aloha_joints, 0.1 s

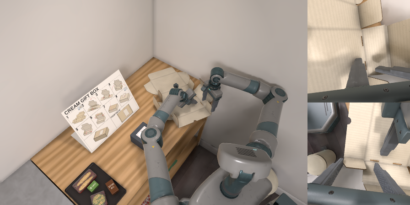R joints 74 72 -65 112 89 -102 -39, 506 -461 57, -1 0 -100, 97 -22 -1, 92. L joints 81 -23 -88 45 104 -50 48, 593 -434 17, -5 -68 -73, -17 -71 68, 0. Torso joints 585. Base. Camera 9 372 1182, 50 -39 -77, -61 -79 0
[1.418, -0.398, -1.534, 0.785, 1.810, -0.879, 0.834, 0.00, 1.300, 1.258, -1.130, 1.949, 1.562, -1.778, -0.672, 0.72, 0.585, 0.000, 0.000, 0.000]

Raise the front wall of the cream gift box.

[1.411, -0.413, -1.541, 0.754, 1.811, -0.895, 0.820, 0.00, 1.347, 1.181, -1.117, 1.805, 1.537, -1.829, -0.742, 0.70, 0.584, 0.000, 0.000, 0.000]
